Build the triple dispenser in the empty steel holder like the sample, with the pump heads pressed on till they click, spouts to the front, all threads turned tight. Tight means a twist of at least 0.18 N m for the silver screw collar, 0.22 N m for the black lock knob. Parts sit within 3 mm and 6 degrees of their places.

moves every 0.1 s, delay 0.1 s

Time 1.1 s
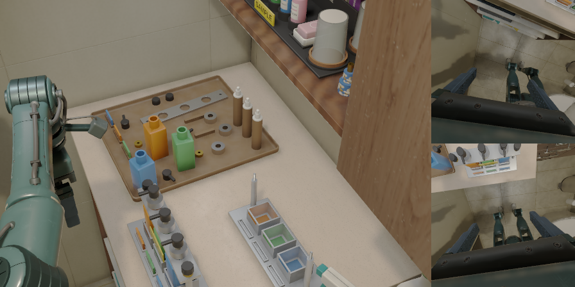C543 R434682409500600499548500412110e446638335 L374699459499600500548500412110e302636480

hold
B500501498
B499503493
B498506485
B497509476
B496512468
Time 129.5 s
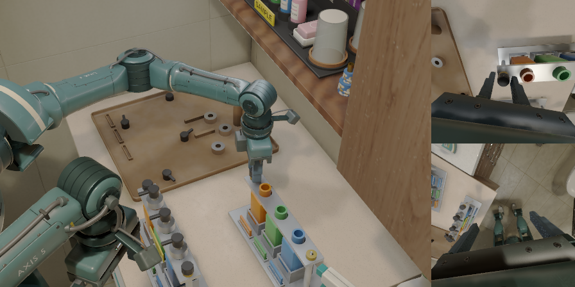C543 R463682365499600500461500408110e413638309 L521735474499600500524500403033e456686510

L500500500501443500500
L500499500501443500500
L500500499500443500500
L500500500500443500500
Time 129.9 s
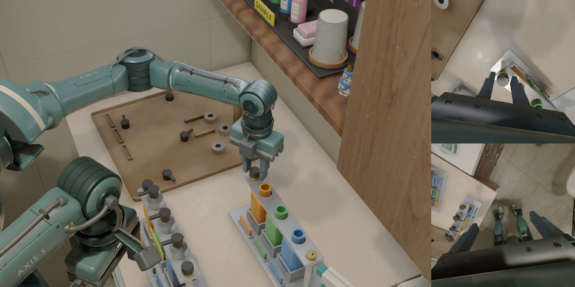C543 R463682365499600500461500408110e413638309 L521735474499600500587501450033e456686510

L500500500500443500500
L500500500500444500500
L500500500500452500500
L500500500500466500500
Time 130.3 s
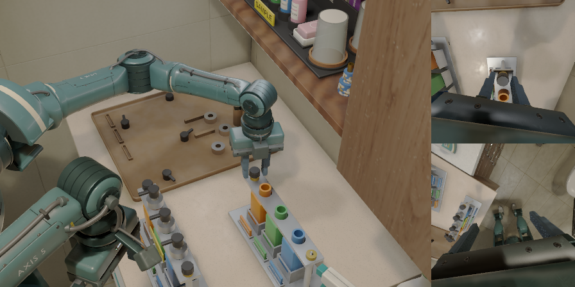C543 R463682365499600500461500408110e413638309 L521735474499600500596501528033e456687509

L500500500500481500500
hold
hold
hold
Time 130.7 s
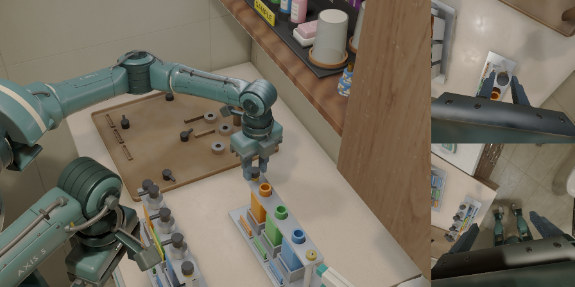C543 R463682365499600500461500408110e413638309 L521735474499600500581501558033e456688509

L500500500500500500483
hold
hold
hold
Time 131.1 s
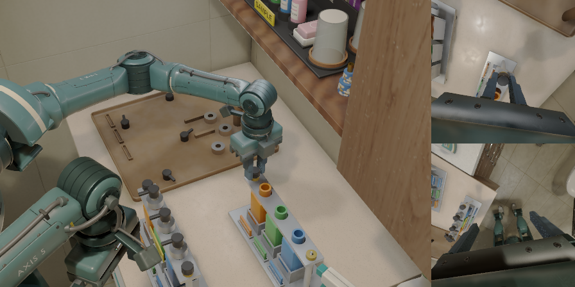C543 R463682364499600500461500408110e413638309 L521735474499600500581501558024e456688509

hold
L501500500500500499492
L501500500500509499500
L500500500500524499500
L500500500500538499500
L500500500500549500500e500496501
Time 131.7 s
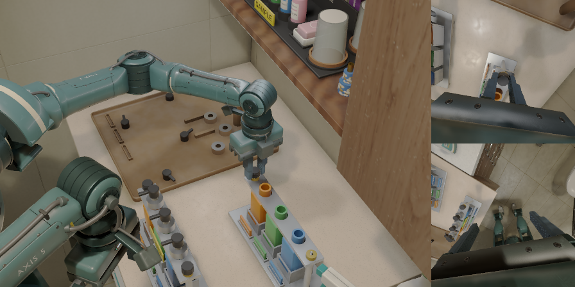C543 R463682365499600500461500408110e413638309 L521735474499600500589501545023e456688509

L500500500500554500500
L500500500500556500500
L500500501500557500500
L500500501500556500500
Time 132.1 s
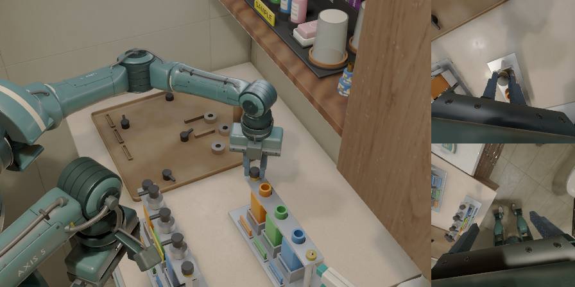C543 R463682364499600500461500408110e413638309 L521735474499600500596501473023e456687510

L500500501499556500500
L500500501499557500500
L500500501499556500500
L500500501500556500500e500495501
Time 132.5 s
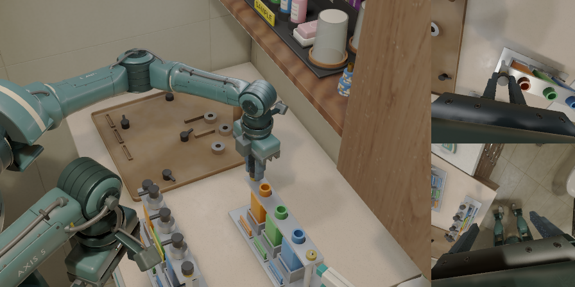C543 R463682364499600500461500408110e413638309 L521735474499600500547501412023e456687510

L500500501500557500500
L500500501500557500500
L500500501500557500500
L500500501500557500500
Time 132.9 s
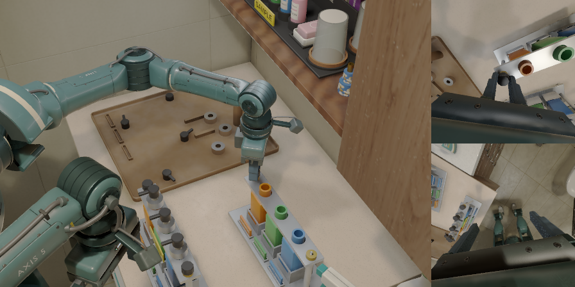C543 R463682364499600500461500408110e413638309 L521735474499600500470500405023e455685510

L501500501500557501500
L501500501500557501500
L501500501500557500500
L501500501500556500500
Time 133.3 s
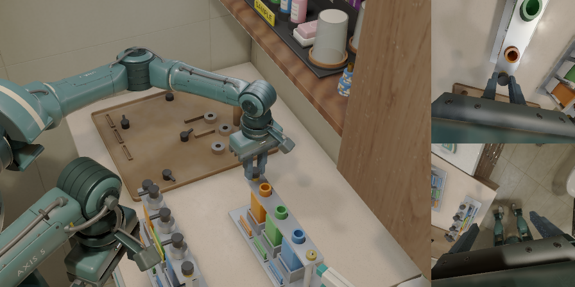C543 R463682364499600500461500408110e413638309 L521735474499600500410500457023e456686510

L501500501500556501500
L501500501500556501500
L501500501500556501500e499496501
L501500501500557500500
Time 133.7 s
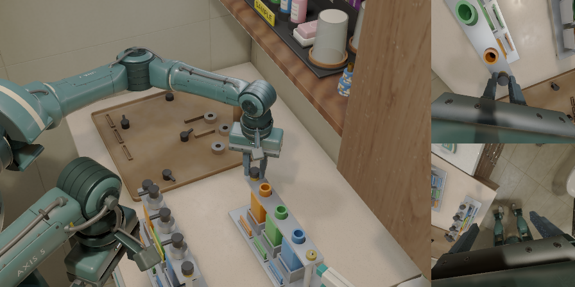C543 R463682364499600500461500408110e413638309 L521735474499600500406499535023e455686510

L501500501500557500500
L501500501500557500500
L501500500500556500500
L501500500500557500500
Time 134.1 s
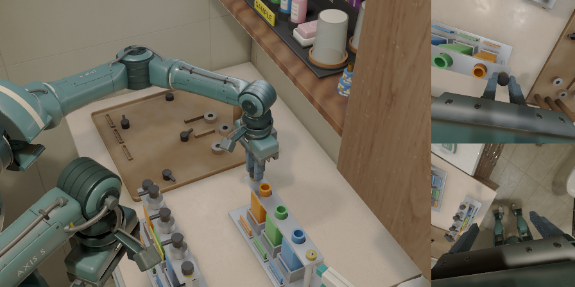C543 R463682364499600500461500408110e413638309 L521735474499600500461500592023e455685510

L501500500500549500500
L501500500500534500500
L501500500500518500500
L501500500500507500500
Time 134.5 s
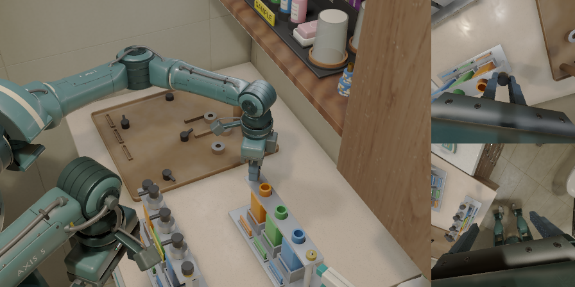C543 R463682364499600500461500408110e413638309 L521735474499600500526500597023e455685510

hold
hold
L501500500500500500510
hold
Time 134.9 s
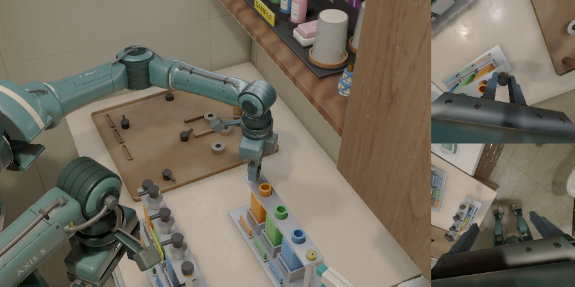C543 R463682364499600500461500408110e413638309 L521735474499600500532500595023e456685510

hold
hold
L499500500500497500500
L500500500500484500500
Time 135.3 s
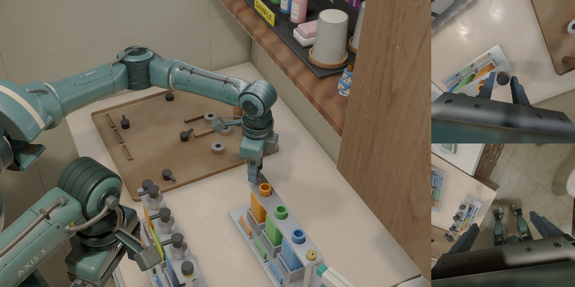C543 R463682365499600500461500408110e413638309 L521735474500600500533500595033e456685510

L500500500500469500500
L500500500500456500500e500499500
L500500500500447500500
L500500500500444500500
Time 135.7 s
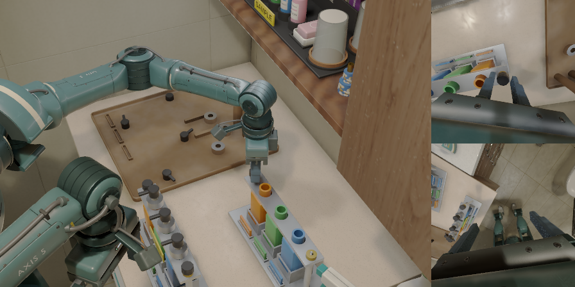C543 R463682365499600500461500408110e413638309 L521735474499600500494500600033e456685510

L500501500500443500500
L500500500500443500500
L500500500500444500500e499498501
L500500500500444500500
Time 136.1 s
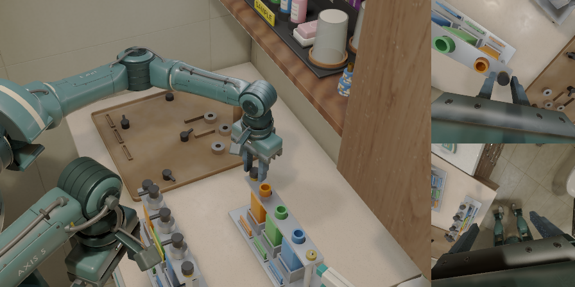C543 R463682365499600500461500408110e413638309 L521735474499600500424499565033e456685510

L500499500500443500500
L499500500500443500500
L500500500500444500500
L500500501500444500500
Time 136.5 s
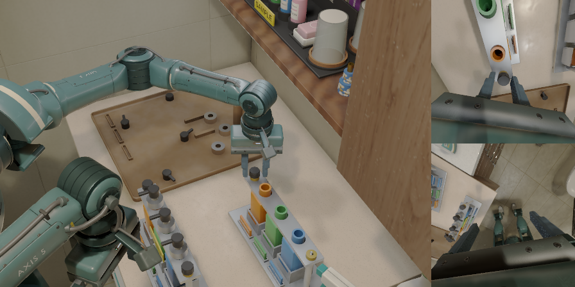C543 R463682365499600500461500408110e413638309 L521735474499600500401499490033e456685510

L500500500500443500500
L500500500500443500500
L500500500500443500500e501497500
L500500500500444500500
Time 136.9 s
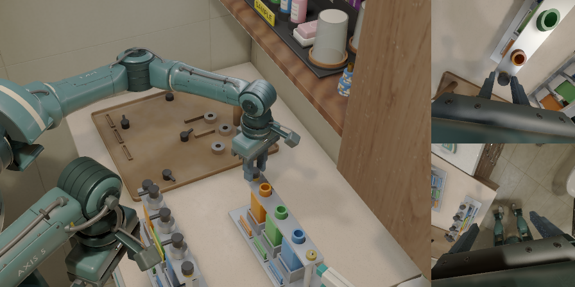C543 R463682365499600500461500408110e413638309 L521735474499600500439499421033e455686510

L500500500500444500500
L499500500500443500500
L500500500500443500500
L500500500500443500500
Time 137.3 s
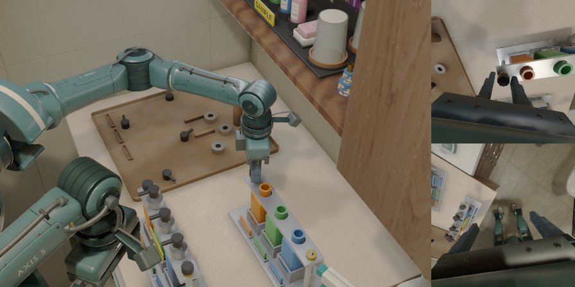C543 R463682365499600500461500408110e413638309 L521735474499600500514500401033e455686510

L500500500500444500500
L500499500500444500500
L500500499500444500500
L500501500500443500500e500500500
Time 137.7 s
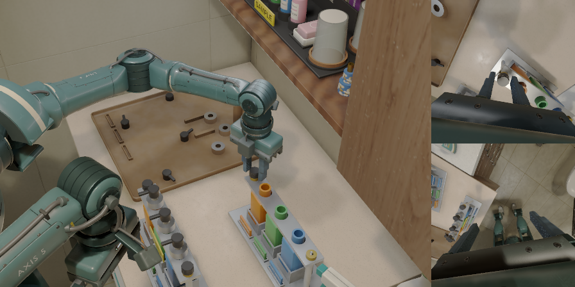C543 R463682365499600500461500408110e413638309 L521735474499600500581500442033e455687510

L500500500500443500500
L500499500500443500500
L500500500500446500500
L500500500500459500500
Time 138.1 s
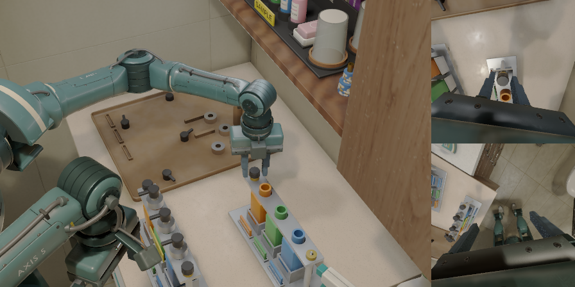C543 R463682365499600500461500408110e413638309 L521735474499600500598501519033e455687510

L500500500500475500500
L500500500500488500500
hold
hold
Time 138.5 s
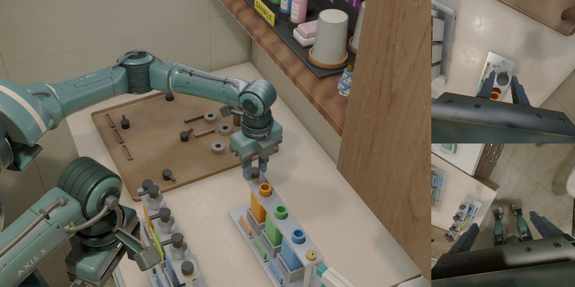C543 R463682365499600500461500408110e413638309 L521735474499600500582501558033e455688510

L500500500500501500483
hold
hold
hold
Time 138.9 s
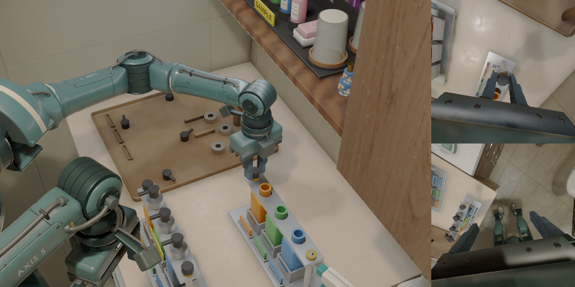C543 R463682365499600500461500408110e413638309 L521735474499600500582501558025e455688510

L501500500500502500500
L501500500500515500500
L501500500500531500490e501496500
L500500500500543500500
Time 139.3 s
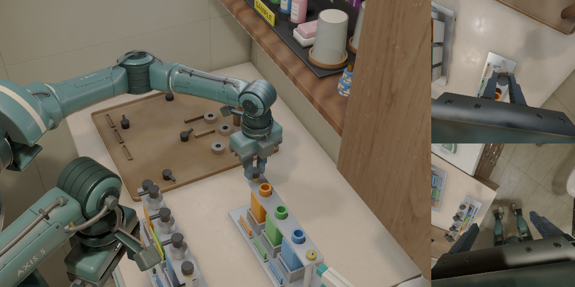C543 R463682365499600500461500408110e413638309 L521735474499600500586501551024e456688509

L500500500500550500500
L500500500500553500500
L500500500500554500500
L500500500500554500500
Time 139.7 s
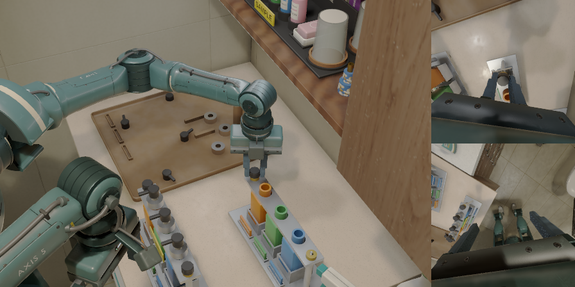C543 R463682365499600500461500408110e413638309 L521735474499600500599501486024e456687510

L500500500500553500500
L500500500500553500500
L500500500500554500500
L500500501500554500500e500496501
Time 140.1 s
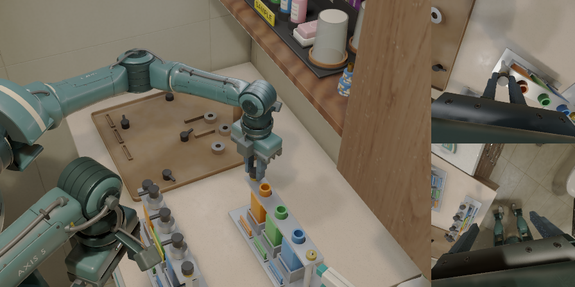C543 R463682365499600500461500408110e413638309 L521735474499600500562501421024e456687510

L500500501500554501500
L500500501500554501500
L500500501500554500500
L500500501500554500500
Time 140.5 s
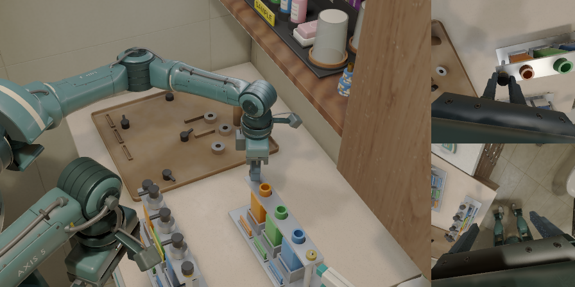C543 R463682364499600500461500408110e413638309 L521735474499600500490500400024e456686510

L500500501500554500500
L500500501500554500500
L500500501500553500500
L500500501500554500500
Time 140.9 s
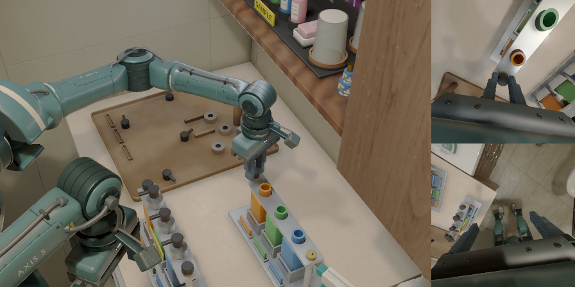C543 R463682364499600500461500408110e413638309 L521735474499600500424500435024e455686510

L500500502500554501500e501496500
L500500502500553501500
L500500502500553500500
L501501501500553500500
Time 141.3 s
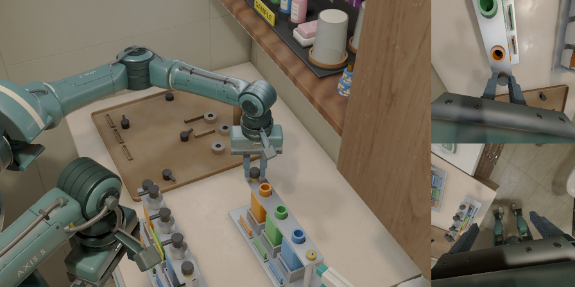C543 R463682364499600500461500408110e413638309 L521735474499600500400499507024e456685510

L501501501500554500500
L501501501500554500500
L501501501500553500500
L501501501500546500500
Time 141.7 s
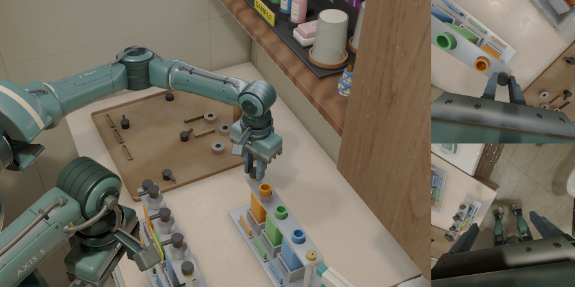C543 R463682364499600500461500408110e413638309 L521735474499600500433500574024e455685510

L501501501500539500500
L500501501500532500500
L500501501500527500500
L500501501500523500500
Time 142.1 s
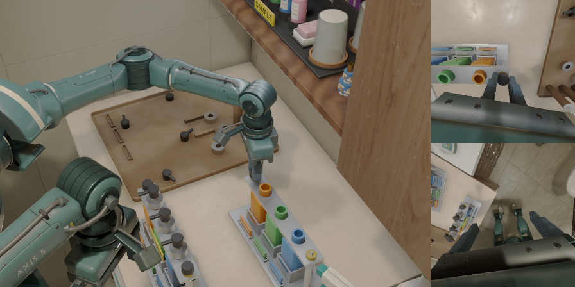C543 R463682364499600500461500408110e413638309 L521735474499600500484500599023e455685510

L500501501500521500500
L500501501500520500500
L500501501500519500500e501497500
L500501501500518500500
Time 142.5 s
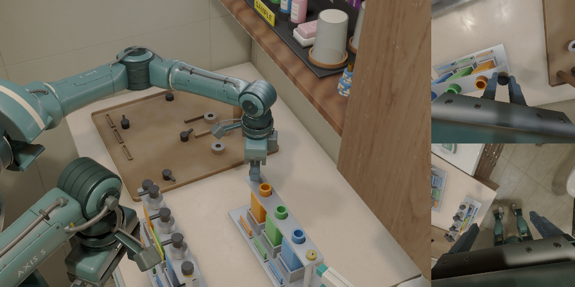C543 R463682364499600500461500408110e413638309 L521735474499600500512500599023e455685510

L499501501501517500500
L499501501501511500500
hold
hold
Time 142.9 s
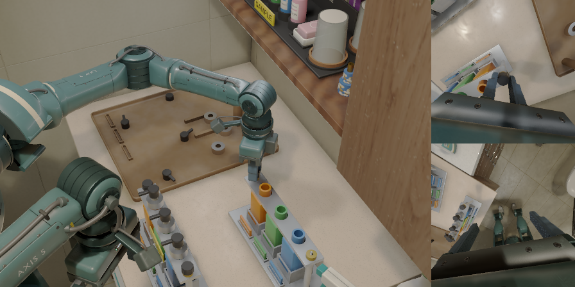C543 R463682364499600500461500408110e413638309 L521735474500600500531500595024e455684510

L500501501500502500510
L500501501500502500509
hold
hold
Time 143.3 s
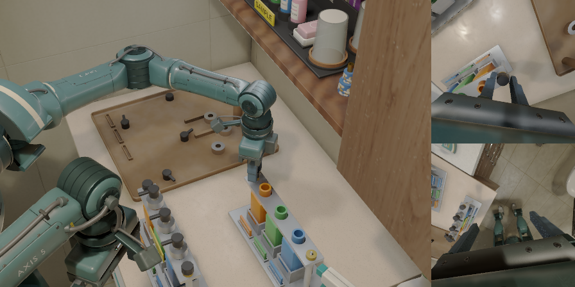C543 R463682365499600500461500408110e413638309 L521735474500600500532500595033e455684510

L500497499
L500485500500498501500
L499475501500493501500
L497477504500481501500
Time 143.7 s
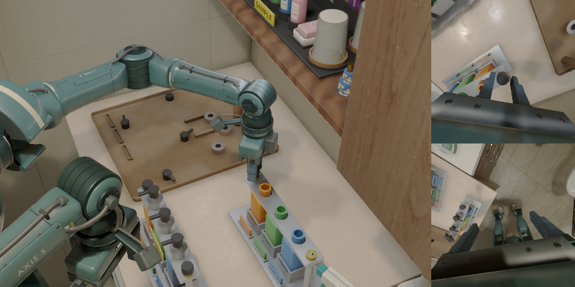C543 R463682365499600500461500408110e413638309 L521733474499600500532500595033e456684510

L495486508501471502500
L493495513500466502500
L491499516500464502500
L489503520500464501500
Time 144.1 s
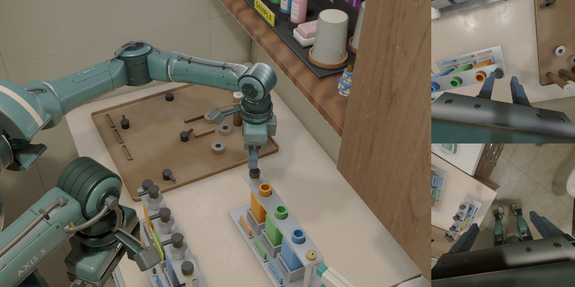C543 R463682364499600500461500408110e413638309 L519726477497600500497500600033e455682511

L487505524500465500507
L486507527500464500500
L486508528500464500500
L486509529500464500500
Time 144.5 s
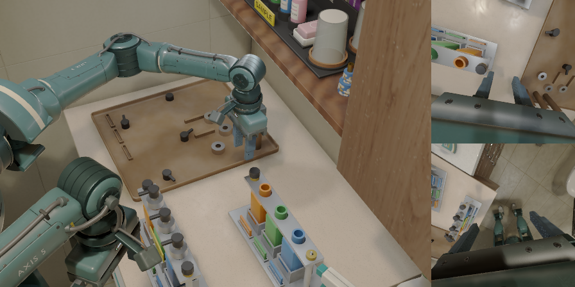C543 R463682365499600500461500408110e413638309 L514728487497600498448500585040e447680518

L485509530501464500500
L485509529501464500500
L485508528500465500500
L485509529500464500500
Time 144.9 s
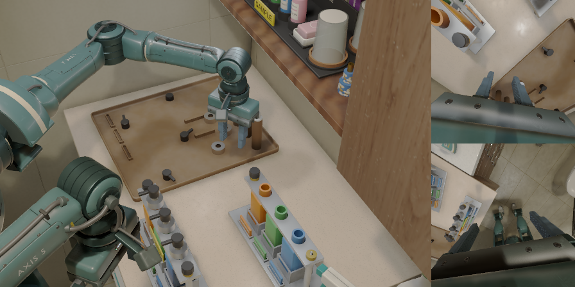C543 R463682365499600500461500408110e413638309 L508732499498600498412499548040e438676524

L485509529500464500500
L486508529501465500500
L485508530501464500500e481492507
L485508530500464500500
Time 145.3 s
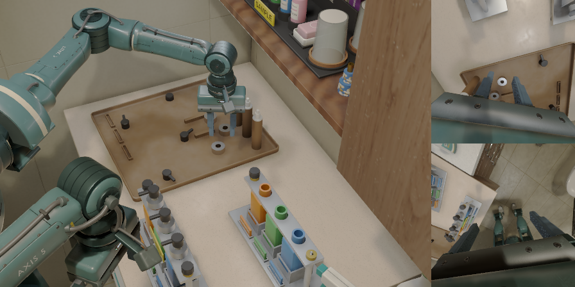C543 R463682365499600500461500408110e413638309 L502735511499600498400499498040e429670527

L486508530500464500500
L485509529501465501500
L485509529501465500500
L485508529500465500500
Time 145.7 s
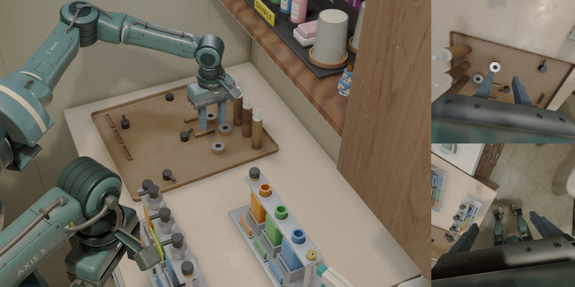C543 R463682365499600500461500408110e413638309 L495739523500600498414499449040e423667529

L485508530500464500500
L486509529500464500500
L485509529501464500500
L485508529501465500500
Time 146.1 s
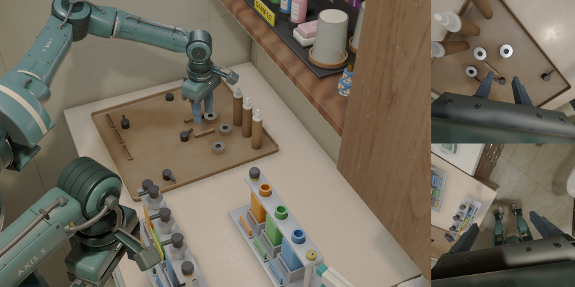C543 R463682365499600500461500408110e413638309 L489742535501600499451499413040e418664530

L485508530500464500500
L485509530500464500500
L485509530500465501500
L485508529500465501500
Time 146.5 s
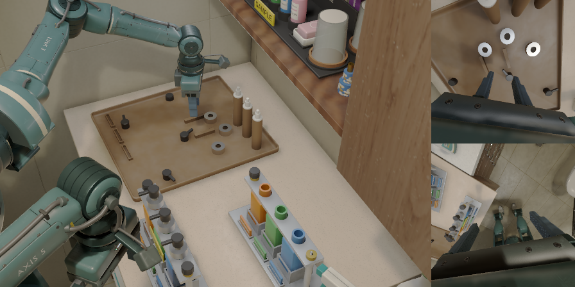C543 R463682365499600500461500408110e413638309 L483746548501600500500500400040e416662530

L485508528500464500500
L485509529500464500500
L485509530500465500500
L485509529500465500500
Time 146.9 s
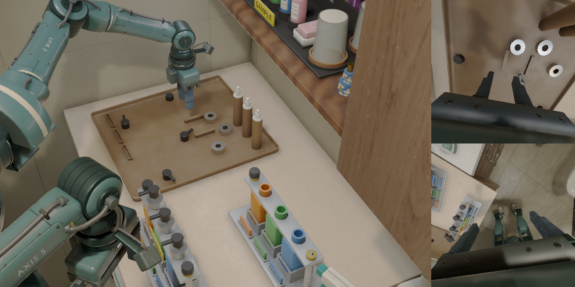C543 R463682364499600500461500408110e413638309 L477749560500600500550500413040e416662530

L484508529500464500500
L485508529500465500500
L485509529500465500500
L486509529500465501500
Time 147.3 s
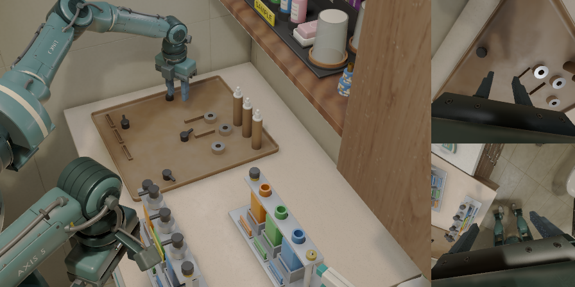C543 R463682364499600500461500408110e413638309 L470753572500600499586500449040e418664530

L486508527500466501500
L488506522500472500500
L491505517501479500500
L495503510501488500500
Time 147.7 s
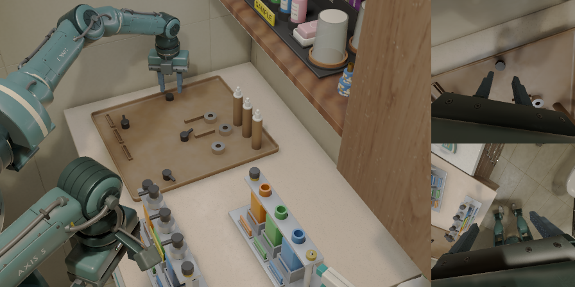C543 R463682365499600500461500408110e413638309 L465756583500600499600500494040e424670529

L498502505500495500500
hold
L500500501500500500500
hold
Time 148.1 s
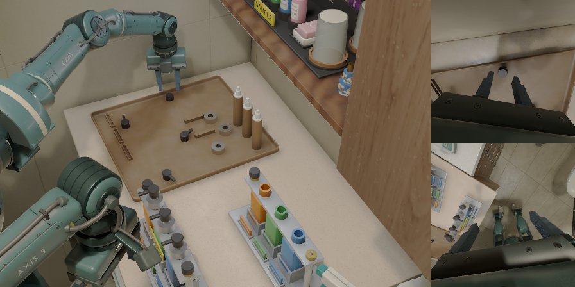C543 R463682364499600500461500408110e413638309 L463757586500600499600500506040e426672528

hold
L499508499
L499515499500499500500
L500519499
L500518500
